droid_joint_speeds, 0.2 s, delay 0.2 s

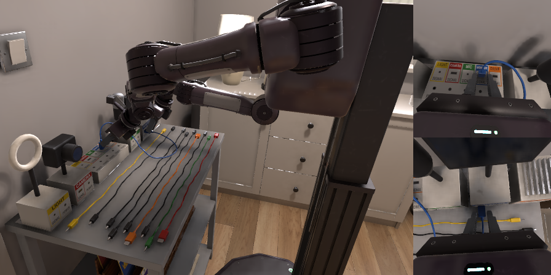R joints 8 -5 1 91 15 -74 -17, 581 -227 57, 42 0 -91, -1 -100 0, 23. L joints 75 3 -110 62 -37 -41 139, 660 -31 80, 70 -1 -71, -1 -100 0, 23. Torso joints 785. Base. Camera 125 759 567, 19 -87 -45, -97 -24 5

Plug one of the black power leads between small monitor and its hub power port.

[-0.06, 0.31, -0.33, 0.18, 0.51, -0.14, 0.41, 0.79, 0.14, 0.38, 0.28, 0.94, -0.87, -0.29, 0.53, 0.79, -0.002, 0.000, 0.000, 0.00]
